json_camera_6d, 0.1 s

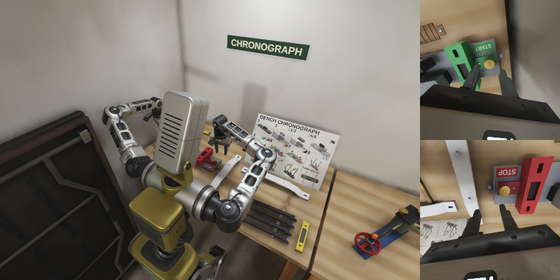R 64 65 1184, 6 74 67, -92 -22 33, 42. L -315 -54 1373, 2 79 61, -51 -52 69, 42. Base. Camera 886, -1 -79 -61
{"right": {"position": [0.064, 0.065, 1.184], "rotation": [-0.397, 0.634, -0.664, -0.916, -0.225, 0.333], "gripper": 0.042}, "left": {"position": [-0.315, -0.054, 1.373], "rotation": [-0.861, 0.324, -0.393, -0.509, -0.521, 0.685], "gripper": 0.042}, "base": [0.000, 0.000, 0.000]}

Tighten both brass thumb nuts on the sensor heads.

{"right": {"position": [0.046, 0.069, 1.188], "rotation": [-0.087, 0.648, -0.757, -0.995, -0.025, 0.092], "gripper": 0.042}, "left": {"position": [-0.315, -0.055, 1.372], "rotation": [-0.861, 0.323, -0.392, -0.508, -0.522, 0.686], "gripper": 0.042}, "base": [0.000, 0.000, 0.000]}
